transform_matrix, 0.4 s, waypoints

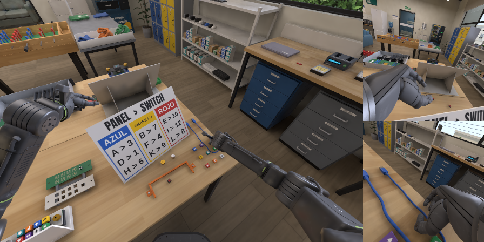R 598 -173 4, 20 28 -94, 80 -60 0, 12, tips 14 22 91, 14 56 92, 5 37 62, -8 34 56, -18 33 50. L 532 320 349, 60 -51 -62, -65 -76 0, 12, tips 13 -22 104, 13 -57 105, 6 -37 62, -8 -34 55, -18 -33 50. Base. Head 0 48. Camera 133 1 688, 67 0 -75, 0 -100 0
right matrix: 0.567 0.798 0.204 0.598 0.749 -0.603 0.276 -0.173 0.344 -0.004 -0.939 0.004; gripper: 0.012; thumb: 0.014 0.022 0.091; index: 0.014 0.056 0.092; middle: 0.005 0.037 0.062; ring: -0.008 0.034 0.056; little: -0.018 0.033 0.050
left matrix: 0.472 -0.645 0.601 0.532 -0.396 -0.764 -0.509 0.320 0.788 0.002 -0.616 0.349; gripper: 0.012; thumb: 0.013 -0.022 0.104; index: 0.013 -0.057 0.105; middle: 0.006 -0.037 0.062; ring: -0.008 -0.034 0.055; little: -0.018 -0.033 0.050
base: 0.000 0.000 0.000
head: -0.001 0.839

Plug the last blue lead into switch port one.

right matrix: 0.567 0.797 0.206 0.598 0.748 -0.604 0.275 -0.172 0.344 -0.002 -0.939 -0.004; gripper: 0.011; thumb: 0.014 0.024 0.091; index: 0.014 0.055 0.092
left matrix: 0.472 -0.645 0.601 0.531 -0.397 -0.764 -0.509 0.320 0.787 0.002 -0.616 0.349
